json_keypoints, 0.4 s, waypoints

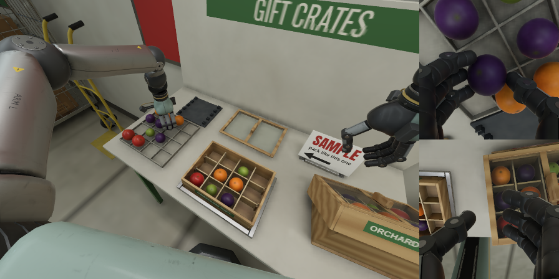R 439 -310 276, -1 0 -100, -26 -97 0, 30, tips 0 -24 144, 23 23 146, 0 23 146, -23 23 146. L 631 319 71, 0 0 -100, 84 55 0, 42, tips 0 28 144, 23 -23 146, 0 -32 147, -23 -24 146. Base. Camera 131 15 608, 63 13 -77, 20 -98 0
{"right": {"points": [440.2, -310.5, 396.4, 445.1, -286.5, 276.4, 432.2, -334.4, 276.5], "thumb": [0.0, -24.5, 144.4], "index": [23.0, 22.8, 146.3], "middle": [0.0, 22.8, 146.3], "ring": [-23.0, 22.8, 146.3]}, "left": {"points": [631.5, 319.8, 190.8, 657.3, 336.5, 70.7, 605.4, 302.4, 70.9], "thumb": [0.0, 27.8, 144.1], "index": [23.0, -22.6, 145.6], "middle": [0.0, -31.9, 146.8], "ring": [-23.0, -23.7, 145.6]}, "base": [0.0, 0.0, 0.000]}

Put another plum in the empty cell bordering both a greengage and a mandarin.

{"right": {"points": [439.8, -310.4, 396.6, 444.8, -286.2, 276.6, 431.8, -334.4, 276.7], "thumb": [0.0, -24.9, 144.5], "index": [23.0, 23.2, 146.4], "middle": [0.0, 23.2, 146.4], "ring": [-23.0, 23.2, 146.4]}, "left": {"points": [608.6, 267.0, 248.3, 628.0, 280.3, 128.3, 589.1, 254.4, 128.3], "thumb": [0.0, 19.1, 142.0], "index": [23.0, -21.7, 145.6], "middle": [0.0, -20.1, 144.8], "ring": [-23.0, -22.2, 145.4]}}
